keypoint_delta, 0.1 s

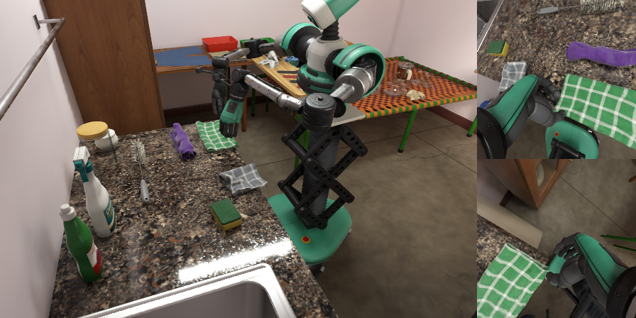R -102 645 1334, 12 73 -67, -25 67 69, 45, tips 15 17 124, 21 77 125, 4 77 125, -12 77 122, -28 79 109. L -48 601 1077, -1 92 39, 41 -35 84, 30, tips 15 -24 124, 21 -69 125, 4 -69 125, -13 -70 122, -28 -72 109. Base. Camera 826, -1 57 82, 100 1 0

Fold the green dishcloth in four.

R504502503496495495494502501t500500500i500500500m500500500r500500500l500500500 L489489518512508486496503482t500500500i500500500m500500500r500500500l501499500 B500500500
